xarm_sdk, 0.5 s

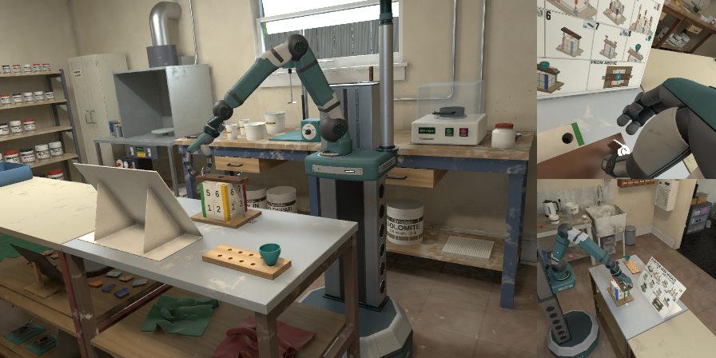R 470 -348 1000, 7 11 -99, 61 -79 -4, 39, tips 15 20 124, 23 74 125, 6 73 125. Base. Camera 1556 730 1346, -79 -56 -26, -56 82 -8
arm.set_servo_cartesian([470.5, -348.3, 999.7, -177.4, -7.1, 37.1])
arm.set_gripper_position(342)
arm.move_thumb(15.4, 20.1, 124.0)
arm.move_index(23.3, 73.9, 125.1)
arm.move_middle(5.9, 73.5, 125.1)
base.move(0.0, 0.0, 0.0)

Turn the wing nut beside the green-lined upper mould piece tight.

arm.set_servo_cartesian([490.8, -381.9, 999.1, -178.8, -3.8, 41.4])
arm.set_gripper_position(343)
arm.move_thumb(15.2, 19.6, 124.4)
arm.move_index(23.3, 73.7, 125.1)
arm.move_middle(5.9, 74.2, 125.1)
